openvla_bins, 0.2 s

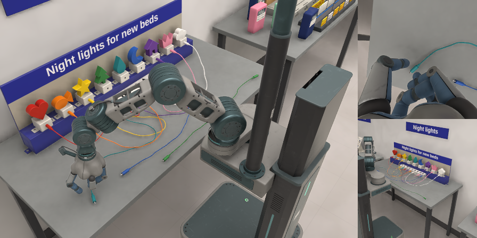R -306 235 1228, -8 76 64, 92 -20 35, 18, tips 0 -39 157, -16 0 127, 0 -2 144, 22 0 96. Base. Camera 1056, 0 -74 -67

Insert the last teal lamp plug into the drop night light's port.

129 129 130 122 126 131 5 128 128 128 128 128 128 128 128 128 128 128 128 128 128 128
